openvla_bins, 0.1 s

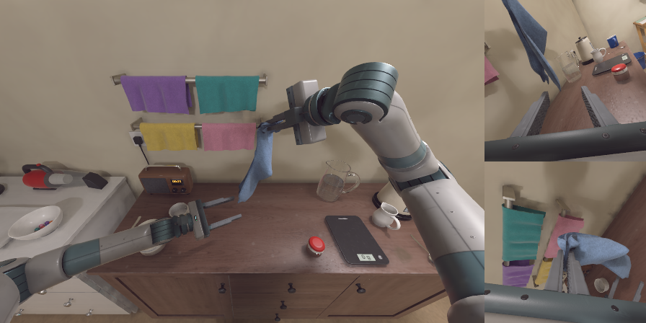R 88 -110 488, -38 -3 93, 22 97 13, 8. L -31 182 638, 90 -18 41, 38 79 -48, 65. Base. Head 0 35. Camera 802, 0 -82 -58

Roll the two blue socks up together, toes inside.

128 128 127 132 127 121 12 128 128 128 128 128 128 129 128 128 128 128 128
